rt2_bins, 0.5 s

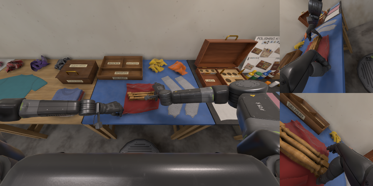R 485 -117 31, 24 0 -97, 97 10 24, 96, tips 15 -12 123, 21 106 124, 4 106 125, -13 107 122, -28 104 102. L 304 134 32, 0 -11 -99, -49 87 -9, 0, tips 13 -47 123, 23 -48 125, 4 -51 125, -12 -47 122, -27 -48 110. Base. Head 0 54. Camera 67 1 624, 58 0 -82, 0 -100 0

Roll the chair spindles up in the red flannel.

0 142 130 128 128 128 128 0 128 128 128 128 128 128 128 128 128 128 128 128 128 128 128 128 128 128 128 128 128 255 128 128 128 128 128 128 128 128 128 128 128 128 128 128 128 128 128 128 128 128
